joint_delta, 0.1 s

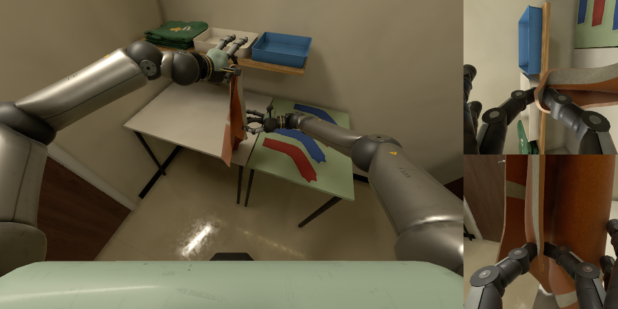R joints 70 26 -102 43 5 65 157, 708 -68 1012, 7 98 -21, 100 -6 4, 0, tips 0 -12 146, 23 78 145, 0 6 147, -23 78 145. L joints 85 38 -73 105 -35 -31 102, 714 -9 1287, 78 -54 -32, -28 16 -95, 0, tips 0 10 146, 23 -78 145, 0 -6 148, -23 -78 145. Torso joints 827. Base. Head 0 53. Camera 131 0 1546, 60 0 -80, 0 -100 0

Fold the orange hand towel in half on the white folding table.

R502502500503499499500499t500535477i500500500m500452459r500500500 L502500501501498500501501t500466476i500500500m500548459r500499500 B500500500 E499500
